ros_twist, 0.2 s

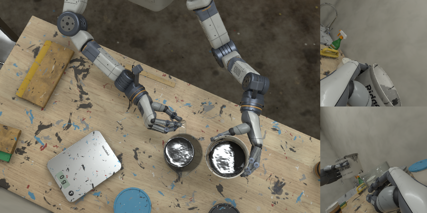R 460 315 163, -15 98 -15, 90 20 37, 2, tips 18 38 124, 21 57 127, 4 52 124, -12 44 119, -27 49 109. L 512 489 292, 90 -42 -13, -43 -90 -10, 96, tips 12 16 121, 22 -106 124, 3 -104 125, -13 -104 122, -28 -104 102. Camera 664 357 1269, -20 -10 -97, -42 91 -1

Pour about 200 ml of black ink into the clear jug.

right_twist: {linear: {x: 0.000, y: 0.000, z: 0.000}, angular: {x: 0.00, y: 0.00, z: 0.00}}
right_gripper: {position: 0.000}
right_thumb: {thumb_x: 0.000, thumb_y: 0.000, thumb_z: 0.000}
right_index: {index_x: 0.001, index_y: 0.005, index_z: 0.005}
right_middle: {middle_x: 0.000, middle_y: 0.000, middle_z: 0.000}
right_ring: {ring_x: 0.000, ring_y: 0.000, ring_z: 0.000}
right_little: {little_x: 0.000, little_y: 0.000, little_z: 0.000}
left_twist: {linear: {x: -0.007, y: 0.042, z: -0.028}, angular: {x: -0.18, y: -0.05, z: 0.03}}
left_gripper: {position: 0.091}
left_thumb: {thumb_x: 0.000, thumb_y: 0.000, thumb_z: 0.000}
left_index: {index_x: 0.000, index_y: 0.000, index_z: 0.000}
left_middle: {middle_x: 0.000, middle_y: 0.000, middle_z: 0.000}
left_ring: {ring_x: 0.000, ring_y: 0.000, ring_z: 0.000}
left_little: {little_x: 0.000, little_y: 0.000, little_z: 0.000}
